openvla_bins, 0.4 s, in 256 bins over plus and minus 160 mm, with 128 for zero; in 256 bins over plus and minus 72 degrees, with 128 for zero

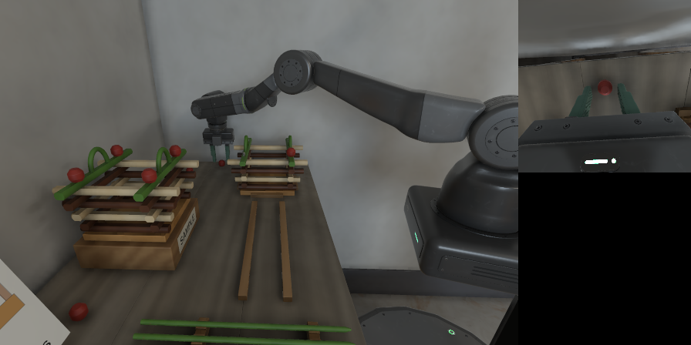R -150 -55 1038, 2 85 52, 100 1 -5, 42. Base. Camera 397, -1 -92 -40

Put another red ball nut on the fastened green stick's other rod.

128 137 134 128 128 128 97 128 128 128
